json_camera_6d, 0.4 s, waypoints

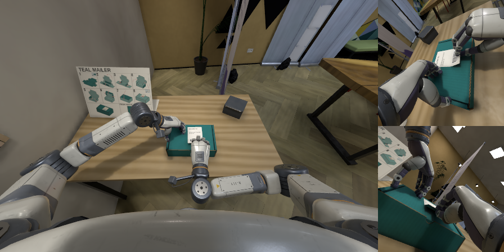R 32 79 601, 3 -21 98, 1 -98 -21, 0, tips 16 40 124, 21 51 124, 4 52 124, -13 49 121, -27 51 110. L -68 49 635, 5 66 75, -82 45 -34, 70, tips 15 -4 124, 21 -89 125, 4 -90 125, -13 -90 122, -28 -91 108. Base. Head 0 52. Camera 1399, 0 -62 -79
{"right": {"position": [0.032, 0.079, 0.601], "rotation": [-1.000, -0.016, 0.023, 0.011, -0.977, -0.213], "gripper": 0.000, "thumb": [0.016, 0.040, 0.124], "index": [0.021, 0.051, 0.124], "middle": [0.004, 0.052, 0.124], "ring": [-0.013, 0.049, 0.121], "little": [-0.027, 0.051, 0.110]}, "left": {"position": [-0.068, 0.049, 0.635], "rotation": [0.569, 0.599, -0.563, -0.821, 0.455, -0.345], "gripper": 0.070, "thumb": [0.015, -0.004, 0.124], "index": [0.021, -0.089, 0.125], "middle": [0.004, -0.090, 0.125], "ring": [-0.013, -0.090, 0.122], "little": [-0.028, -0.091, 0.108]}, "base": [0.000, 0.000, 0.000], "head": [0.001, 0.907]}

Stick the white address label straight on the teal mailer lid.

{"right": {"position": [0.032, 0.080, 0.603], "rotation": [-1.000, -0.016, 0.023, 0.011, -0.979, -0.204], "gripper": 0.000, "thumb": [0.016, 0.048, 0.121], "index": [0.020, 0.045, 0.122], "middle": [0.004, 0.051, 0.124], "ring": [-0.012, 0.047, 0.120], "little": [-0.027, 0.051, 0.110]}, "left": {"position": [-0.068, 0.050, 0.636], "rotation": [0.569, 0.598, -0.565, -0.821, 0.455, -0.346], "gripper": 0.069, "thumb": [0.015, -0.004, 0.125], "index": [0.021, -0.089, 0.125], "middle": [0.004, -0.089, 0.125], "ring": [-0.013, -0.090, 0.122], "little": [-0.028, -0.091, 0.108]}, "base": [0.000, 0.000, 0.000], "head": [0.001, 0.907]}
